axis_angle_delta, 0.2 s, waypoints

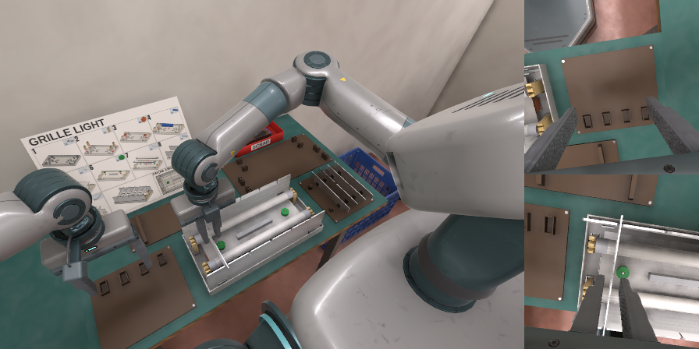R 416 136 119, 0 0 -100, 3 -100 0, 22. L 395 345 166, 0 0 -100, -3 100 0, 100. Base. Camera 54 221 734, 57 -37 -73, -51 -86 3

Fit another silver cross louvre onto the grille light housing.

right position: 0.1 -1.8 0.9; rotation: -0.55 0.21 0.81 0.1
left position: 0.0 0.0 0.0
base: 0.0 0.0 0.0
